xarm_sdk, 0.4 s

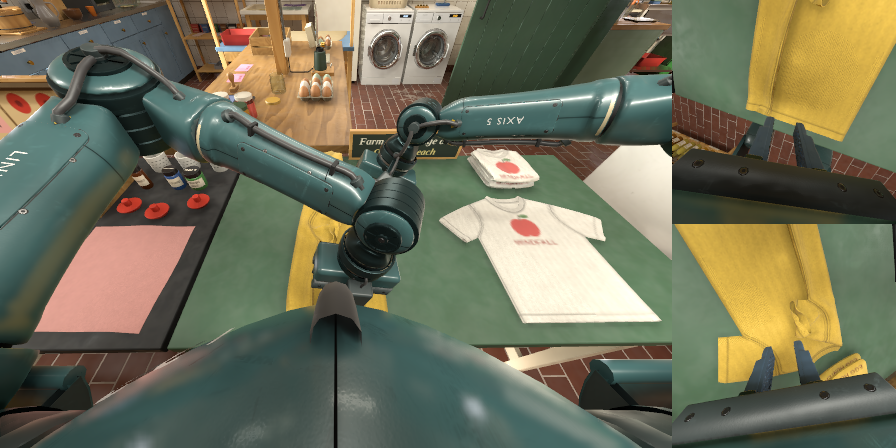R 460 -62 93, 0 35 -94, 18 92 34, 28. L 257 -1 87, -1 26 -97, 2 -97 -26, 28. Base. Head 0 50. Camera 106 0 457, 64 0 -77, 0 -100 0
right.set_servo_cartesian([460.3, -62.1, 93.0, 160.1, -3.4, 170.3])
right.set_gripper_position(220)
left.set_servo_cartesian([256.8, -0.7, 87.3, -165.0, 0.1, 1.0])
left.set_gripper_position(218)
base.move(0.0, 0.0, 0.0)
head.move(-0.1, 50.0)

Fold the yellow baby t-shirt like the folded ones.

right.set_servo_cartesian([464.3, -101.8, 86.4, 167.3, -3.3, 162.7])
left.set_servo_cartesian([251.9, -39.4, 81.4, -170.6, 0.2, 0.9])
base.move(0.1, 0.0, 0.0)
